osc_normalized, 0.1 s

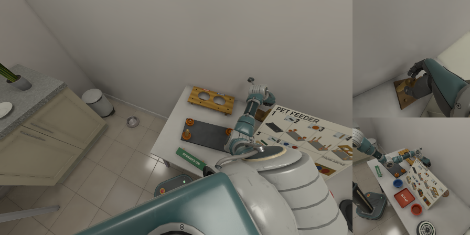R 369 -721 90, 2 -21 -98, -18 -96 20, 32, tips 15 23 125, 23 70 126, 6 70 126, -10 40 66, -21 39 60. Base. Camera 115 -29 725, 47 -17 -86, -35 -94 0

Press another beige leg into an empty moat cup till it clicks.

[-0.002, 0.001, -0.032, 0.000, 0.000, 0.000, 0.53, 0.000, 0.012, 0.000, 0.000, -0.014, 0.000, 0.000, -0.015, 0.000, 0.000, 0.000, 0.000, 0.000, 0.000, 0.000, 0.000, 0.000, 0.000]
